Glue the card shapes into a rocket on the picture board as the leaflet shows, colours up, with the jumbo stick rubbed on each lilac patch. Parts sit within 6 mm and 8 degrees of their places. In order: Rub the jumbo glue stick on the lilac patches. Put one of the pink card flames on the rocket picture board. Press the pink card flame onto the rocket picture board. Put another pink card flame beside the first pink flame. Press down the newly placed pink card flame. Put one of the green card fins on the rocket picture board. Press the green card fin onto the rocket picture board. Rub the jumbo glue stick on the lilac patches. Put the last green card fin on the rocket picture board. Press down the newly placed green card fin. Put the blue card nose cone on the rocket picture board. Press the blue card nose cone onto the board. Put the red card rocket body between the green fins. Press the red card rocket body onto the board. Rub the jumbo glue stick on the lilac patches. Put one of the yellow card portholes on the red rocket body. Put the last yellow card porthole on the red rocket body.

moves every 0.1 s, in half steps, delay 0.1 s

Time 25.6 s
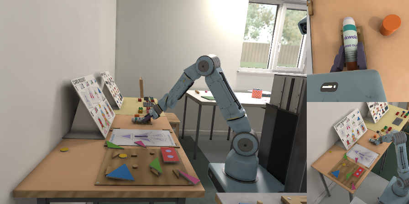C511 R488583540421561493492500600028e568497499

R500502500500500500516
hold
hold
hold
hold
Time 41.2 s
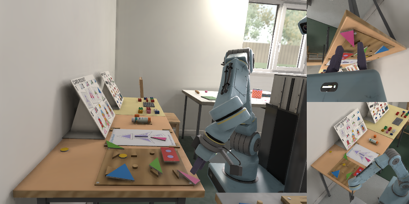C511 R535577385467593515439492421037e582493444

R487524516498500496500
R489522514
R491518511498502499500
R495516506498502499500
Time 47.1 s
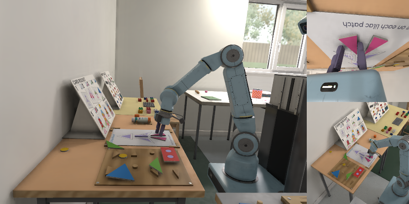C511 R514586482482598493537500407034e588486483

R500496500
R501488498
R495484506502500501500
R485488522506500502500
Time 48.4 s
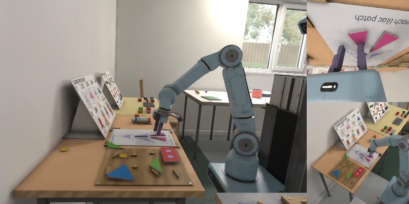C511 R511584486481598497537504407035e587486483

R493464489499502507500
R479460478497504513500
R455460454492512529500
R433462433485524544500
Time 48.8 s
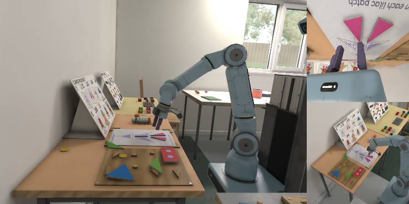C511 R508577483473596495534505406036e591485482

R421468416480532541500
R419480409477534528500
R420490408478536508500
R428496414480534489500
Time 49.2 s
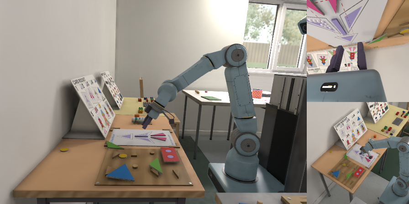C511 R492571464449586492511497401036e589485478

R436504423484530475500
R447508435490526464500e412540476
R455508441494524457500
R459510446495522455500
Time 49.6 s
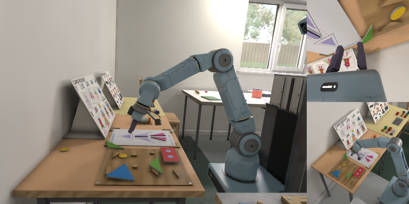C511 R479572449467594493487488402036e572492471

R468510454499518456500
R474512462502514456500
R478512464503512458500
R481516469502510468500
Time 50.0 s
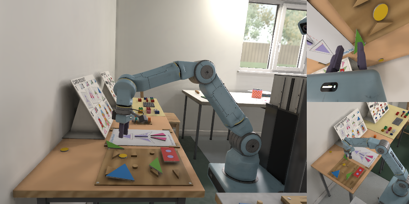C511 R472574439499600495471495404036e552505464

R486520476501506480500
R493512487500502490500
hold
hold
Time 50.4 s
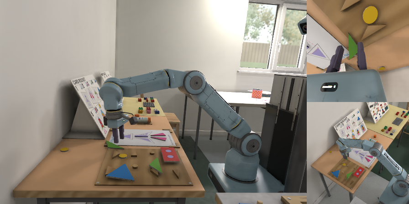C511 R469577434512599496467500406036e541516459

hold
hold
R497508503
R494516508501500498500
R492522509503498497500
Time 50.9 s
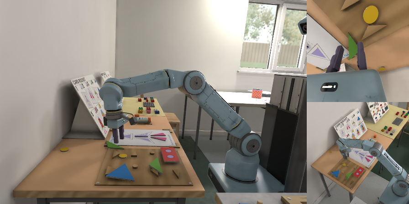C511 R469578435512599496467500406036e541516459

R492522509504498498500
R494520508504500498500
R493518505
R495518503
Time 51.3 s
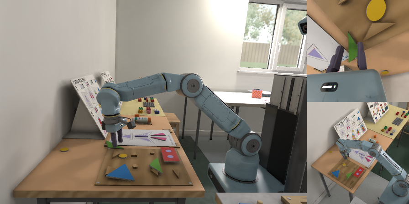C511 R468582437514599499468503405036e538519459

R497518503
R500512503
R502506501
R502502501
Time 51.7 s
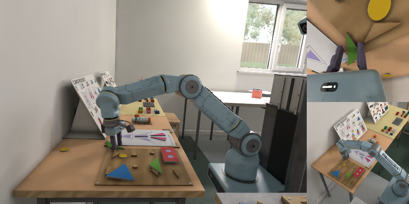C511 R467585437514599499467503405036e537520459

hold
R500502500501500498500
hold
R500502500
hold
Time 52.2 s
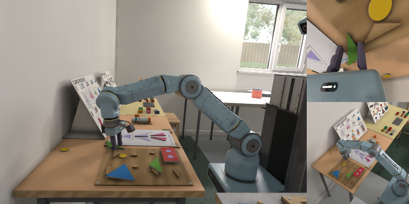C511 R467585437514599499468504406036e537520459

R500502500500500500483
hold
hold
hold
hold
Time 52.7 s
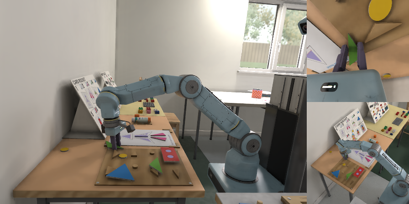C511 R467585437514599499468504405024e537520459

hold
R500500500500500500494
R501492498
R501484498
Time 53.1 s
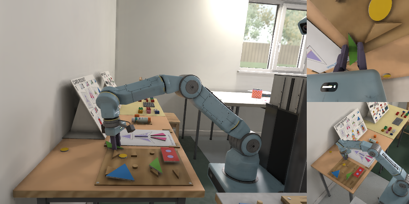C511 R467585437514599499468504405023e537520459

R507472508499498507500
R511466522499492514500
R518466535500482526500
R522476540501472537500
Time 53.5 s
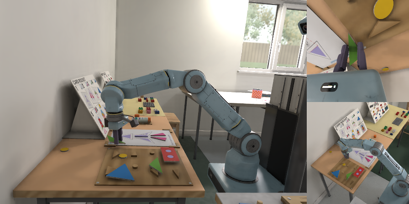C511 R469579440507600499472501404023e542515461

R526480547502464542500
R537482563509450543500
R547484579517438542500
R560488592526428528500
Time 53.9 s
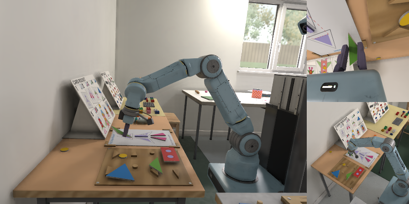C511 R476575453476597500504501400023e559499469

R566498599534422509500
R566504594533426488500
R560508582528438468500
R556512573524446458500
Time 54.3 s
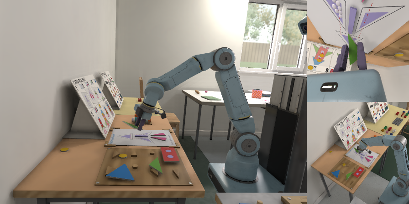C511 R490575473472596506555521419023e576490478

R553514565519452451500
R548516559513462449500
R535520543507476459500
R523520529503490477500
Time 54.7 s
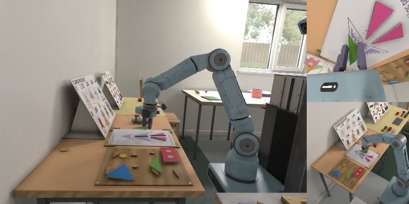C511 R501578486502599513582505444023e573491484

R510512513503496490500
hold
R498500499500500500500
hold
